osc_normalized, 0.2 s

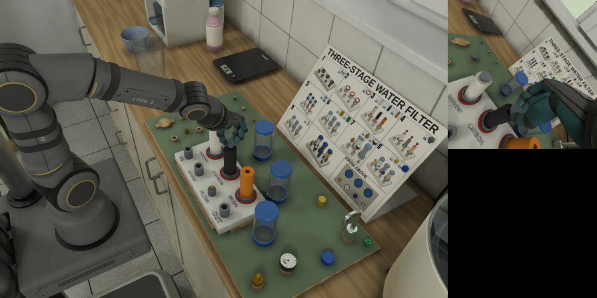R 444 -1 173, 0 0 -100, 98 18 0, 15, tips 12 26 104, 18 54 105, 3 53 105. Base. Camera 133 -571 822, 31 61 -72, 89 -46 -1

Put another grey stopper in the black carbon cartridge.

[0.004, 0.006, -0.020, 0.000, 0.000, 0.000, 0.99, 0.000, 0.000, 0.000, 0.000, 0.000, 0.000, 0.000, 0.000, 0.000, 0.000, 0.000, 0.000]
